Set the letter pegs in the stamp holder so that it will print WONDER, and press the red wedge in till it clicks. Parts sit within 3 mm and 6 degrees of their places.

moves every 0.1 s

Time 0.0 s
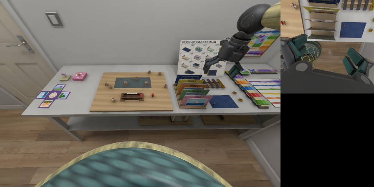C547 R598579362499600501597501475112e645485256

R499500500500500500460
R493501500500497500460
R482504501500491500460
R469508502500485500460
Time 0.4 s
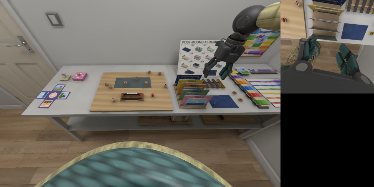C547 R592580362499600501599501484065e644485258

R459510503500480500474e491501523
R452511503500477500500e489502528
R449513502500475500500e486501531
R447514502500474500500e484502533
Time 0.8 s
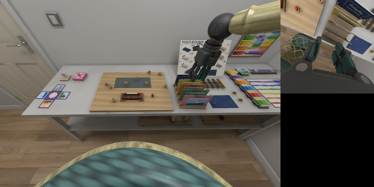C547 R571586363500600500598500520044e638485270

R447513503500474501500e482503534
R447513503500474501500e480504535
R447513503500474500500e478505535
R447514503500474501500e477506535
